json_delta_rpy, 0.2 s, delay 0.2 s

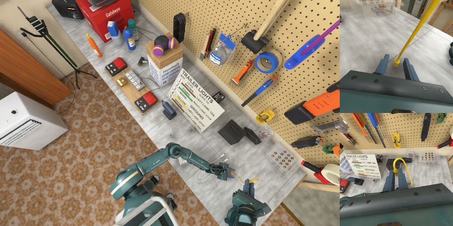R 493 -160 475, 80 28 -53, 32 -95 -3, 10. L 583 -197 25, 55 -68 -49, -80 -60 -6, 40. Base. Camera 263 119 1274, 21 24 -95, 76 -65 0

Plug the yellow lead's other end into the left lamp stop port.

{"right": {"grip": 0.00}, "left": {"position": {"x": -4.0, "y": 4.1, "z": 0.4}, "grip": 0.00}}
